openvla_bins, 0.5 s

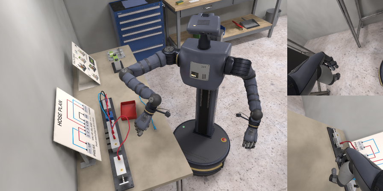R -2 218 1259, -9 63 77, -58 59 -55, 11, tips 18 28 107, 17 66 107, 7 43 74, -10 40 66, -22 39 60. L 688 330 1432, 13 74 66, 49 -63 61, 15, tips 15 -32 124, 21 -62 125, 4 -62 126, -12 -63 122, -28 -65 109. Base. Camera 1936, -13 -74 -66

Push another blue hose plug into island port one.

157 96 160 98 194 136 31 128 128 128 128 128 128 128 128 128 128 128 128 128 128 128 128 128 128 128 128 128 40 128 128 128 128 128 128 128 128 128 128 128 128 128 128 128 128 128 128
